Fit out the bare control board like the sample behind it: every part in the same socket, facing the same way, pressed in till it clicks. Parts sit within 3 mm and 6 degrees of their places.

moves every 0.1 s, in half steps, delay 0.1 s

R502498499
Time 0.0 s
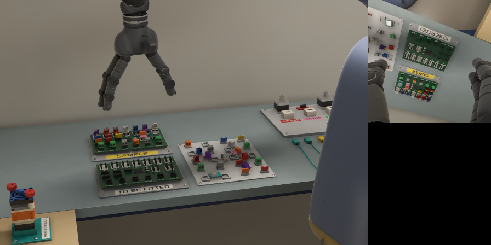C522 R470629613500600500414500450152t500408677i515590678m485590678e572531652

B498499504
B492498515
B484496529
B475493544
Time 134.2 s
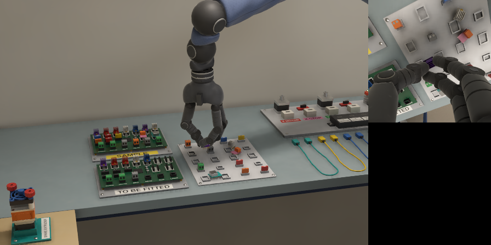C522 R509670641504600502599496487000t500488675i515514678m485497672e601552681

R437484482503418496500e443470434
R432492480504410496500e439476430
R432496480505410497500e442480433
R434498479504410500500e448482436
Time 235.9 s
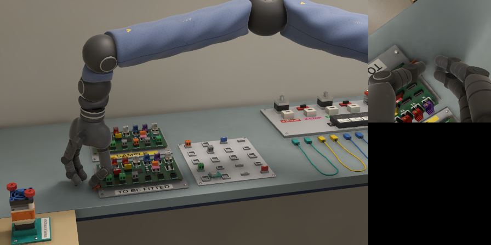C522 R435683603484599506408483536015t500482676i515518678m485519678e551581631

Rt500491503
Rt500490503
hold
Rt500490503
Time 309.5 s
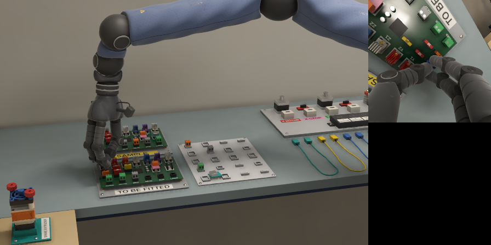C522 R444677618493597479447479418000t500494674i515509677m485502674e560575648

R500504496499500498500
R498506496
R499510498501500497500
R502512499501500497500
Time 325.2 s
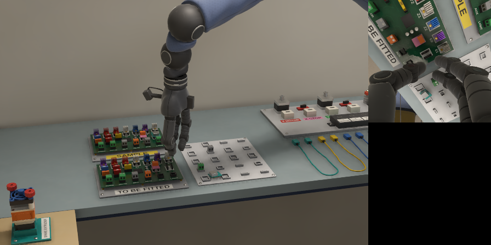C522 R495669629497600508528493596013t500482676i515518678m485517677e590546668

R579496584494494496500
R579500584494494496500
R570504575495494498500
R558506563495494498500e563508547
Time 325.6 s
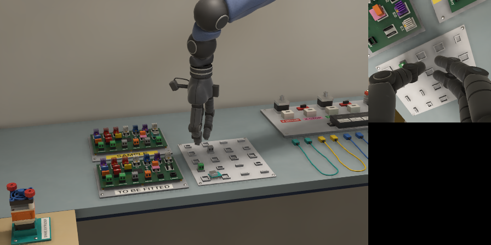C522 R511670646497600504524497597015t500481676i515518678m485517678e608548684

R542514544496496497500
R527520527
R512518512
R505510502
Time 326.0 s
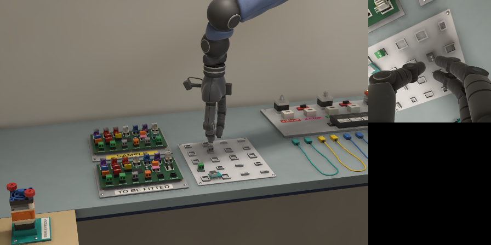C522 R518674654498600502522499598015t500481676i515518678m485517678e615549689

hold
hold
hold
R498508496502498499500
R498518496
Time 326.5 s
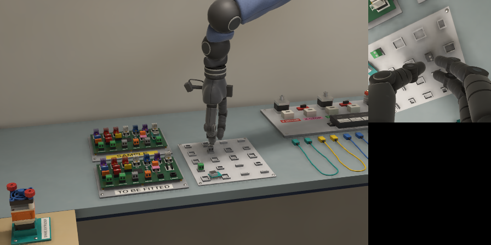C522 R518674654499600502522498598015t500481676i515518678m485517678e614550689

R498522496503498501500
R501522497
R503520496
R501516497
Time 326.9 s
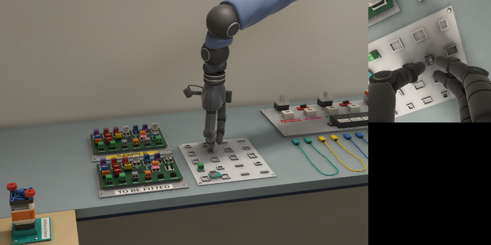C522 R518680653498600503521497598015t500481676i515518678m485517678e612552689

R501510497
R501506497
hold
hold
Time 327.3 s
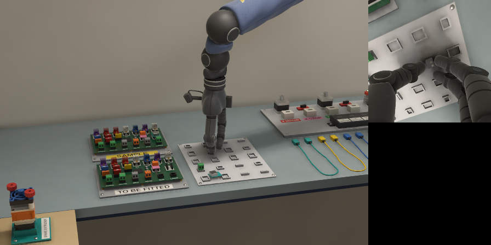C522 R517682653498600503521497598015t500481676i515518678m485517678e612554689

Rt500504500i500496500m500497500
Rt500505500i500495500m500496500
Ri500495500m500496500
Rt500502500i500498500m500496500
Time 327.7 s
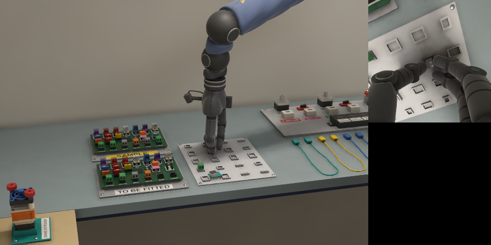C522 R517682653498600503521497598008t500484677i515515679m485514678e612554689

Rt500499500i500500499m500496500
Rm500496500
Rm500496500
Rm500496500
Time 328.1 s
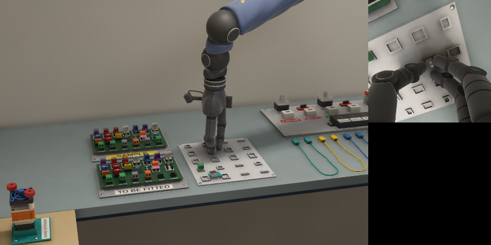C522 R517682653498600503521497598007t500483677i515515678m485510678e612554689

Rt500504499i500498500m500499500
Rt500507498i500495499m500498499
Rt500508497i500494498m500497498
Ri500493497
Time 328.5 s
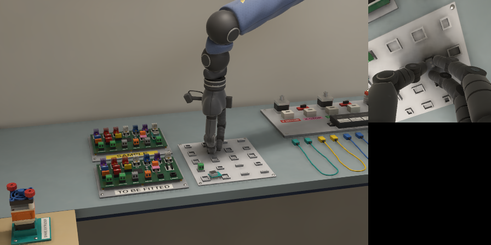C522 R517682653498600503521497598003t500486676i515515678m485508677e612554689

Rt500506498i500491497m500497499
hold
hold
R501484497t500513494i500485494m500494497
